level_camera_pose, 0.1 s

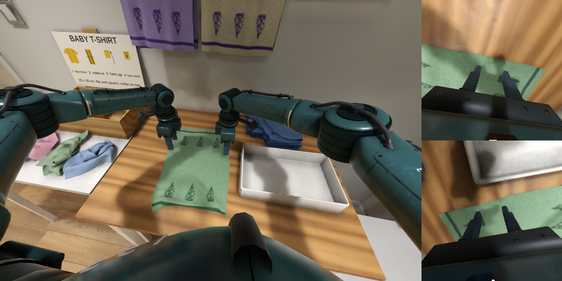R 62 471 436, 0 100 -1, -11 -1 -99, 45. L -156 469 462, 0 100 0, 11 0 99, 47. Base. Head 10 45. Camera 1296, 0 71 71, 100 0 0
R515618359500600499489499401045 L461617366500600500511500599047 B500500500 E500500

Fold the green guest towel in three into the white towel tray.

R516621360500600499489499401045 L461620367500600500511500599047 E499500
